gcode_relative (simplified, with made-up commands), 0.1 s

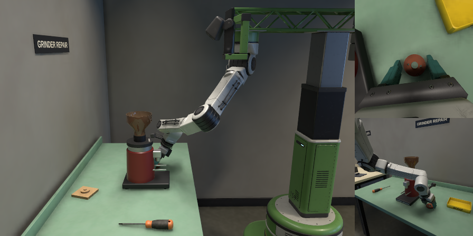R 770 -74 19, 49 -7 -87, -15 -99 0, 66. Base. Camera 709 1395 640, -4 -97 -24, -100 4 0

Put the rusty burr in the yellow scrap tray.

G91 G1 X0.0 Y0.0 Z0.0 A0.0 B0.0 C0.0 S29.8
